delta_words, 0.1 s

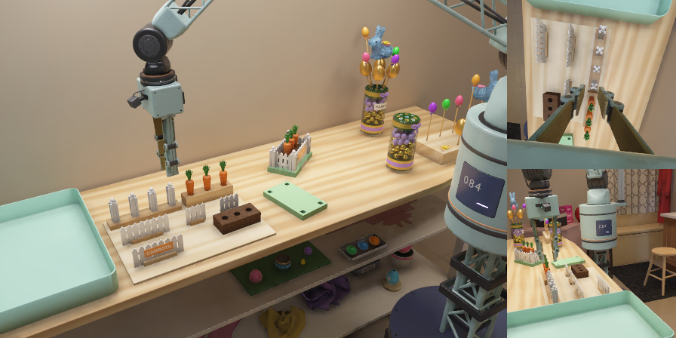R -239 623 1167, 2 100 -1, -50 2 87, 35. Base. Camera 1543, 0 48 88, 100 0 0

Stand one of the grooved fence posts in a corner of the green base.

R left 4 down 5 away 4 tipaway 1 tipleft 1 B500500500
